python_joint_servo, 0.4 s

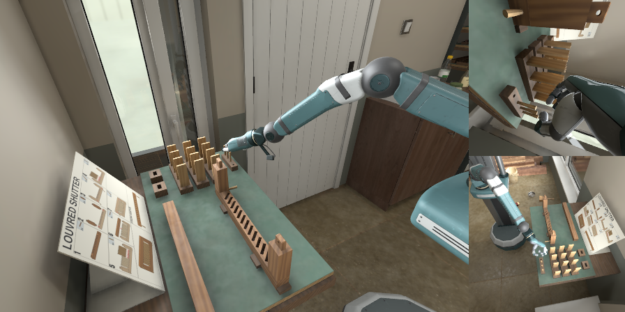R joints -34 61 72 -16 -64, 732 421 119, 79 -12 -60, 18 98 3, 10, tips 18 29 107, 18 65 108, 6 43 74. Torso joints 653. Base. Camera -108 751 649, 79 -31 -53, -40 -92 -5
arm.servo_j([-0.589, 1.062, 1.263, -0.273, -1.124])
arm.gripper.move(0.010)
arm.move_thumb(0.018, 0.029, 0.107)
arm.move_index(0.018, 0.065, 0.108)
arm.move_middle(0.006, 0.043, 0.074)
torso.move(0.653)
base.move(0.000, 0.000, 0.000)

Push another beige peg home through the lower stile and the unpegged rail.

arm.servo_j([-0.577, 1.205, 1.050, -0.216, -1.176])
arm.move_middle(0.006, 0.044, 0.074)
